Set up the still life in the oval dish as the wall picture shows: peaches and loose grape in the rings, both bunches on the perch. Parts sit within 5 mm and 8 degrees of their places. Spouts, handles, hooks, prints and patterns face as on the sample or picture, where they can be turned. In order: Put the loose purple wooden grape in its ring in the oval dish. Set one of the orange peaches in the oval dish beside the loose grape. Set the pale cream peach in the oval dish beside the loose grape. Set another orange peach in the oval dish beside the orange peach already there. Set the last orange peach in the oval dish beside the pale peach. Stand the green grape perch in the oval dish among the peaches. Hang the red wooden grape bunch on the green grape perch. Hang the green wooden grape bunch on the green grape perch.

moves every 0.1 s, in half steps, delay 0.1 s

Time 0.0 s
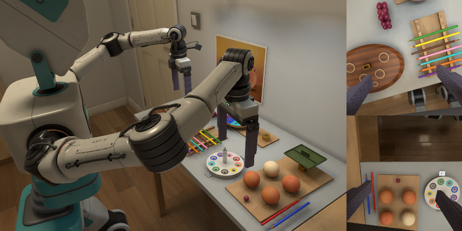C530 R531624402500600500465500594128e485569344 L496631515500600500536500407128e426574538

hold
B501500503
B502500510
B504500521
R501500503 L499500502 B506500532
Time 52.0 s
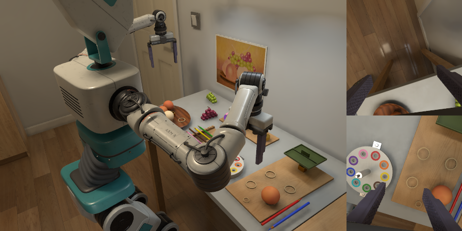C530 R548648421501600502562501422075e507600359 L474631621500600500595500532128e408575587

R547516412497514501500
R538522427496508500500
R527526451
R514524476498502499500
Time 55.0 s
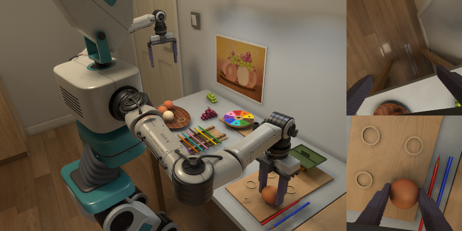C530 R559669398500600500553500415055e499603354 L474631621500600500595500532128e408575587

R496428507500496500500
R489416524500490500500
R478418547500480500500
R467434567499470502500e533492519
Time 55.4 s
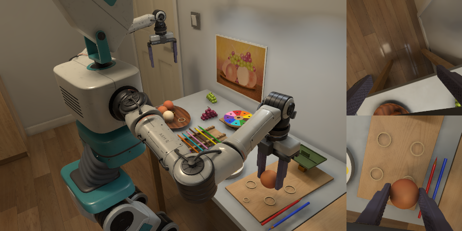C530 R558653402501600500558500419055e500602355 L474631621500600500595500532128e408575587

R460454581499466502500e539490524
R455472589499464502500
R452484595502462501500
R451494596502462501500
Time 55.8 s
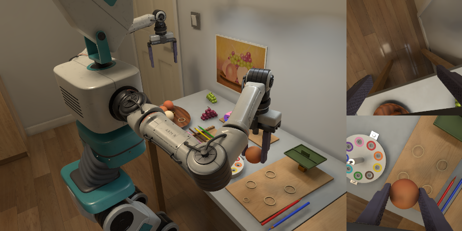C530 R548644420500600499577499437055e508599360 L474631621500600500595500532128e408575587

R453498597502464501500
R454500595502464501500
R454500595502462501500
R453502597502462501500
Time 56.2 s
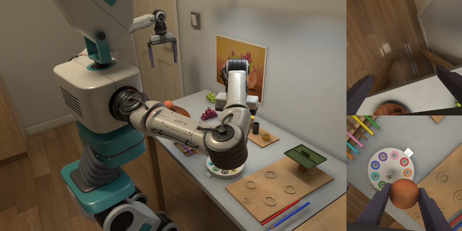C530 R538643441501600499592499461055e519593369 L474631621500600500595500532128e408575587

R453500597502464501500e550462574
R451500596502464501500e546460581
R454498595502464501500e543466588
R454500595502462501500e538472597
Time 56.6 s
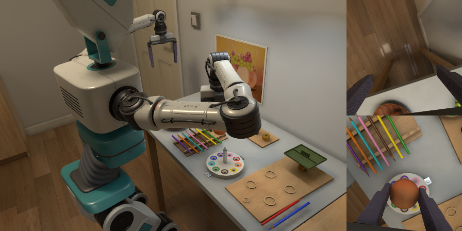C530 R528644462501600499599499488055e530585386 L474630621500600500595500532128e408575587

R454500595502462501500e530474602
R453500597502464501500e523476607
R453500597502464501500e515480609
R454500595502462501500e507484607
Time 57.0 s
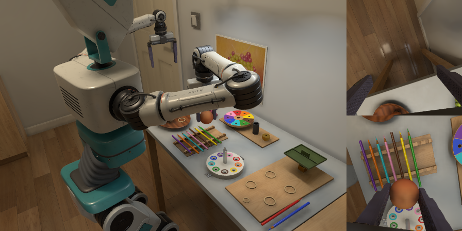C530 R517644484500600499599500517055e537579409 L474631621500600500595500532128e408575587

R454498595502462501500
R454498595503464499500
R452502595503464499500
R454504595502464501500
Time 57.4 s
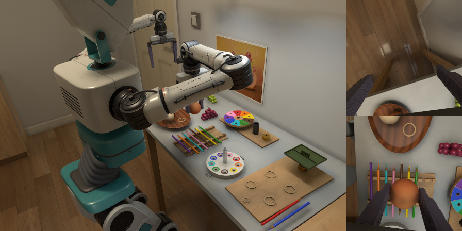C530 R507644505500600499590500544055e537576433 L474631621500600500595500532128e408575587

R454508595502464501500
R456518592503466499500
R458528584503472499500e462512584
R467536567502482501500e467512564
